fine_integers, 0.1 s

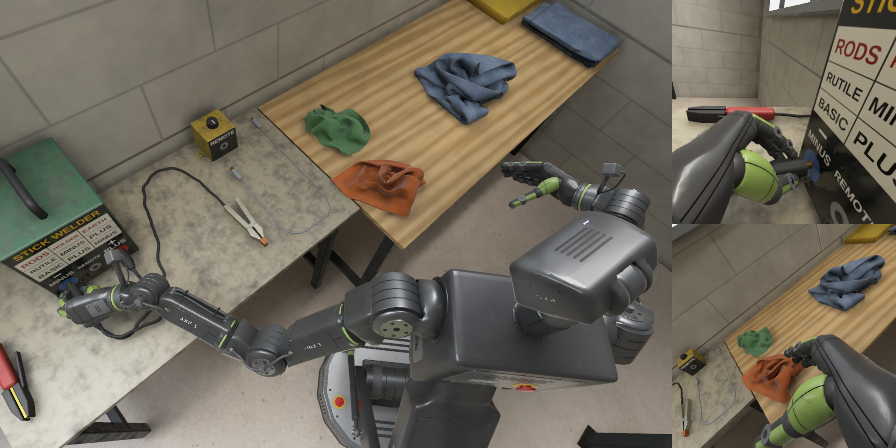R 360 -56 334, -3 85 -53, 99 -6 -15, 96, tips 15 -12 123, 21 106 124, 4 106 125, -13 107 122, -28 104 102. L 60 916 66, 37 66 -66, 77 -62 -18, 16, tips 14 -29 125, 25 -58 126, 6 -62 127, -10 -43 55, -22 -42 51. Base. Camera -175 404 1022, 47 -8 -88, 8 -99 13
36018,-5616,33373,-16923,-14680,-7749,9600,1494,-1203,12307,2111,10563,12425,394,10632,12533,-1255,10667,12163,-2815,10435,10223,6045,91617,6571,-22771,-9775,-8994,1558,1360,-2914,12508,2545,-5783,12558,556,-6159,12686,-992,-4326,5541,-2207,-4179,5071,0,0,0

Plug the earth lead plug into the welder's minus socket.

36015,-5588,33378,-16912,-14665,-7747,9600,1492,-1200,12307,2113,10562,12425,393,10631,12533,-1256,10666,12164,-2816,10434,10224,6616,92089,6614,-22728,-9993,-8842,57,2291,-8417,9213,1829,-3226,11290,455,-3196,10972,-1004,-4350,5534,-2168,-4177,5057,9,9,-5
